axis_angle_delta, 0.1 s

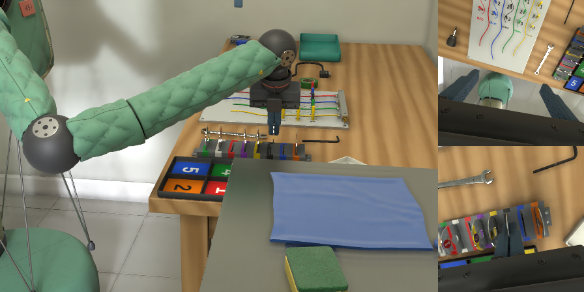R 836 -373 71, 2 25 -97, 100 -6 0, 1. L 741 -75 318, 0 0 -100, 0 -100 0, 110. Camera 789 -1730 606, -6 92 -39, 100 6 1

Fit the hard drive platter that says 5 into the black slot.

right position: -0.5 0.1 -0.6; rotation: 0.60 0.28 0.75 0.1; gripper: 0.0
left position: 0.0 0.0 0.0; rotation: 0.93 0.26 0.26 0.1
